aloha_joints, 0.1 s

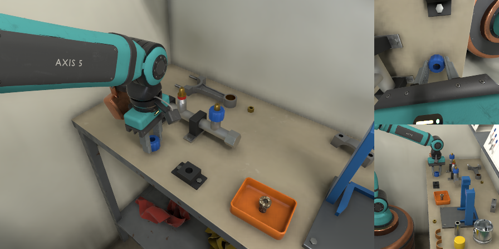R joints -1 -13 130 0 63 -88, 485 5 18, 0 0 -100, -100 2 0, 36. Camera 135 -295 478, 65 37 -66, 49 -87 -1
[-0.013, -0.225, 2.263, -0.001, 1.096, -1.536, 0.33]

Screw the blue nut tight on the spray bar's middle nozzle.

[-0.008, -0.232, 2.178, 0.000, 1.190, -1.680, 0.00]
